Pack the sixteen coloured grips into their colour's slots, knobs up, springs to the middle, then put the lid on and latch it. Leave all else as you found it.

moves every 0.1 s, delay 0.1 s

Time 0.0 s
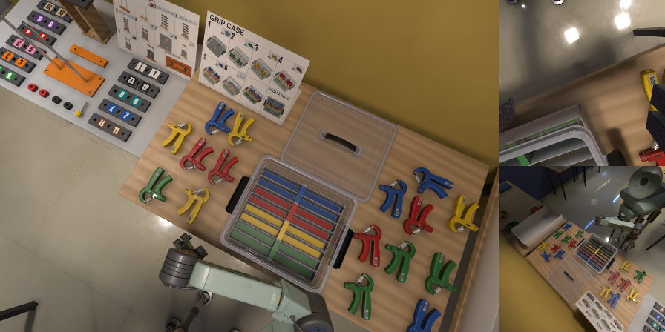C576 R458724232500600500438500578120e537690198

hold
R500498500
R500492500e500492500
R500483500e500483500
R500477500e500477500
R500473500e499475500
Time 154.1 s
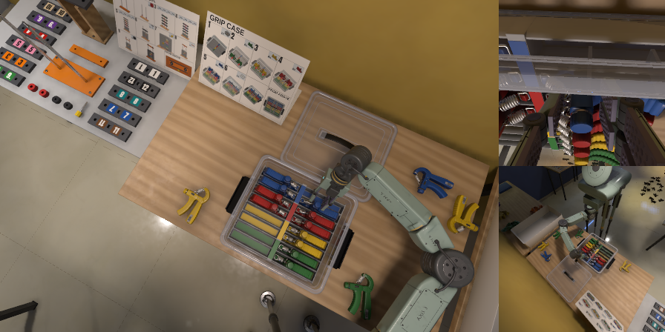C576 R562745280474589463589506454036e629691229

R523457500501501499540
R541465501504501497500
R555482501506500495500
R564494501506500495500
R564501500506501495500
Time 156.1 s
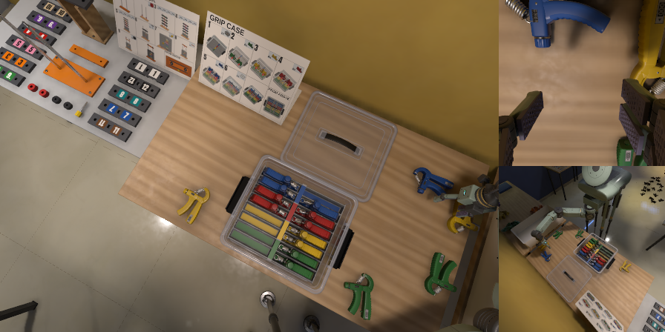C576 R683744274497600497588501452076e655690191

R555515490503501497500
R543513493
R527510496501500499500
R512505499501500499500
R504502500
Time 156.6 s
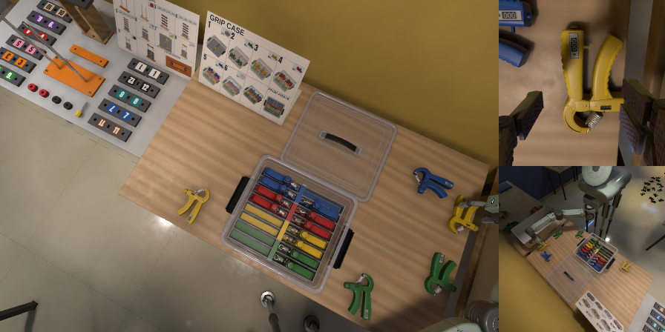C576 R706751269499600500587501451076e654695195

hold
hold
hold
R500511501
R500522502
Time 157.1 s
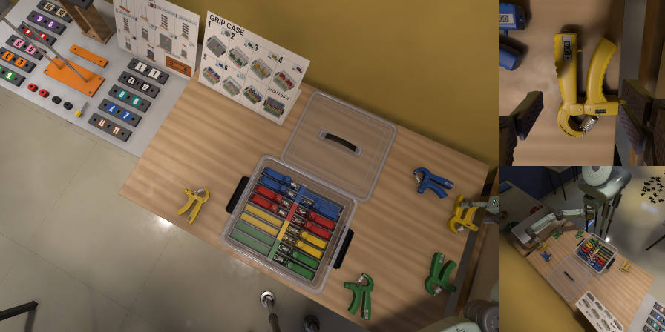C576 R706751269500600501587500451076e655696195

R500530502
R500529501
R500522500
R500515500
R500508500
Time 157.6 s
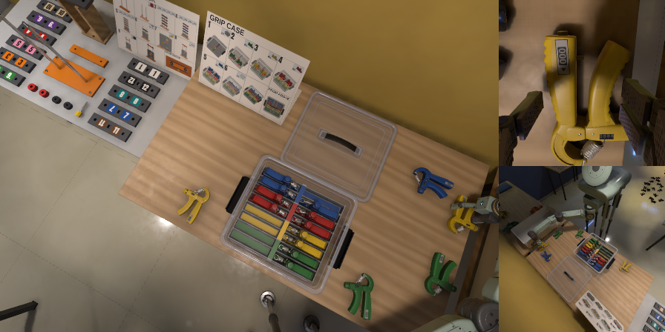C576 R706765270500600501587500451076e655702195

hold
hold
R500499500500500500471
hold
hold
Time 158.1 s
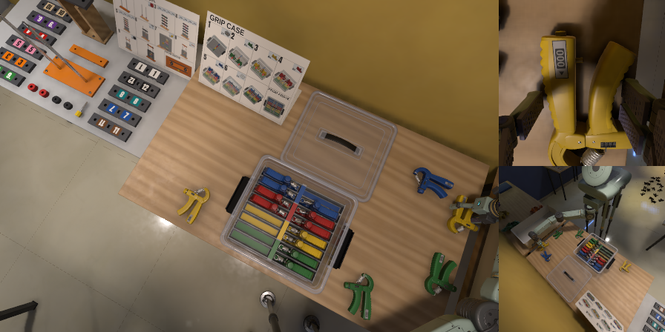C576 R706766270500600501587500451071e655702195

hold
hold
hold
hold
hold
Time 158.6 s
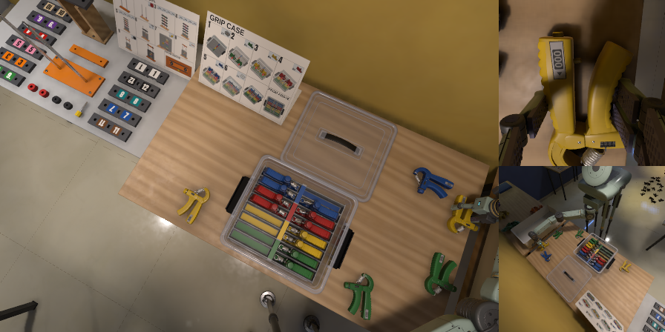C576 R706766270500600501587500451063e655702195

hold
hold
R498490503500504500500
R495479507500509500500
R492473511499516501500
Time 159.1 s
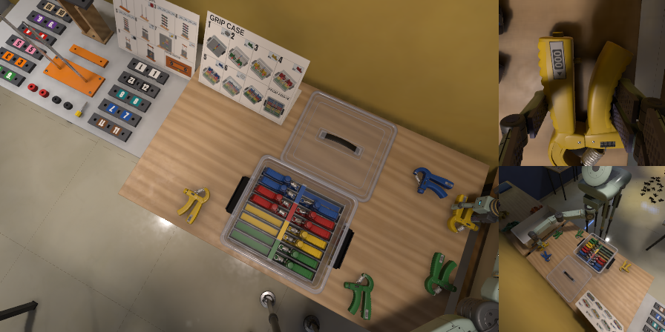C576 R705762271500600501584500446063e655700196

R491475511498521502500
R495479505498521502500
R500483497499518500500
R504489493500513499500
R504493493501508500500
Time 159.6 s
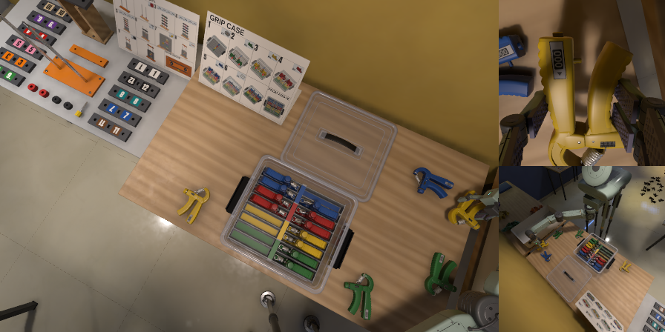C576 R703752273499600499561500421063e653695199

R502497496500504500500
hold
hold
hold
hold
B497503500
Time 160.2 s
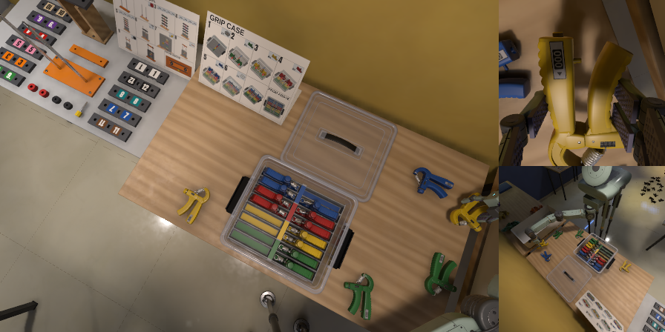C576 R704751272499600499559500419063e653695198

B493508500
B488514500
B484520500
B479526500
B476531500
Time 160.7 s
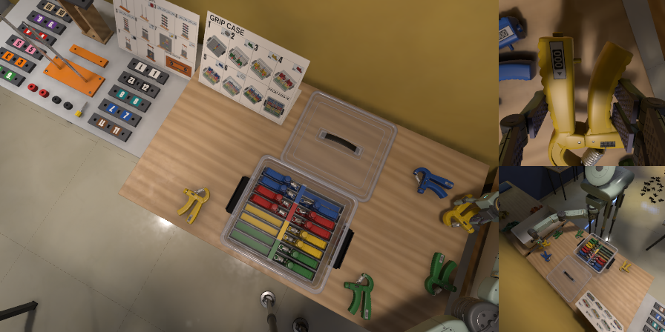C576 R694751269499600499559500419063e642695196

B472535501
B470538501
B468540501
B467542500
B466543500
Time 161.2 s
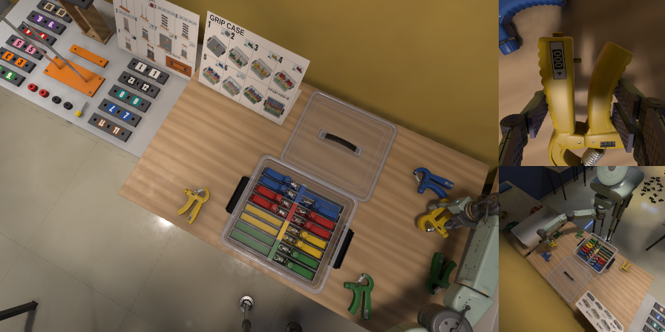C576 R667751265499600499559500419063e617695191

B467542500
B467541501
B470537501
B472535500
B475531500
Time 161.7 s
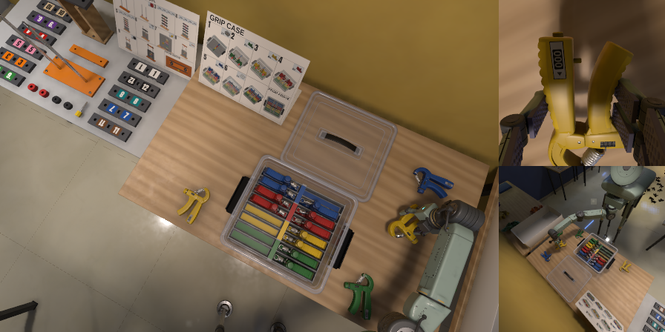C576 R643751261499600499559500419063e595695187

B478528500
B483522500
R501500500 B487516500
B492509500
hold
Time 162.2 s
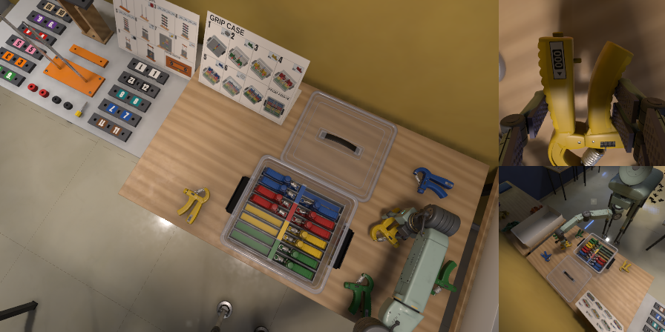C576 R628751258499600499559500419063e578695184

hold
hold
R502505496499502500500
R503512492499504500500
R506520490500506500500
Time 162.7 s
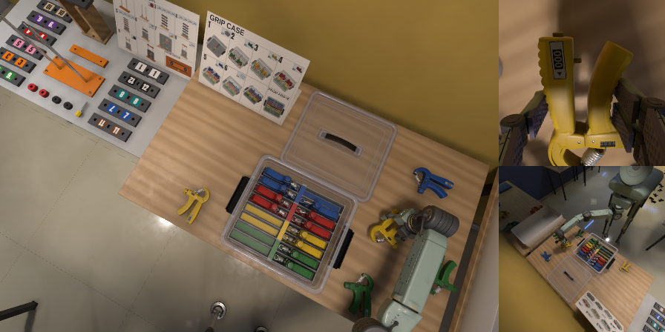C576 R628754256499600498557499418063e577696183

R506524492501507499500
R505523495501506499500
R502519498501503499500
R501514499501501499500
R500509500
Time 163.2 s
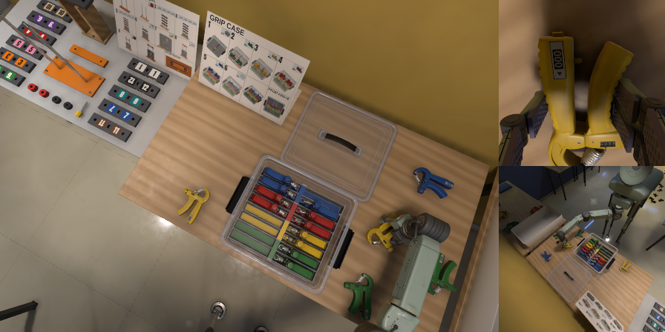C576 R630764253500600500550500413063e579701179

R500504500
R500502500500500500513
hold
hold
R500499500
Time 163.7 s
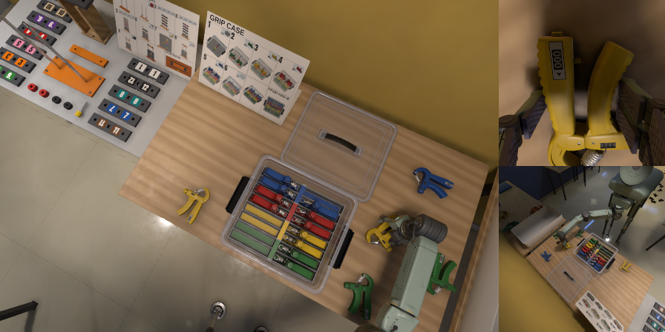C576 R630766253501600500550500413076e580702178

hold
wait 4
R499500500
hold
hold
hold
